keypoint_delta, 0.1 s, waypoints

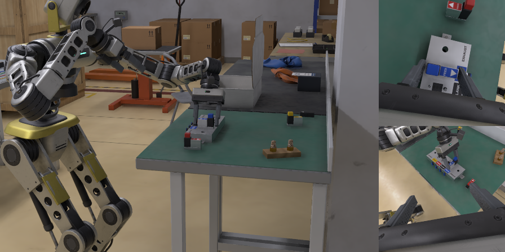R -194 276 1679, 60 67 44, 66 -12 -74, 110. L 54 488 1778, -11 88 -46, -97 0 24, 66. Base. Camera 1340, 0 27 96, 100 1 0

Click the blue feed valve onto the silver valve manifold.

R500500500 L500500499504500501495501504
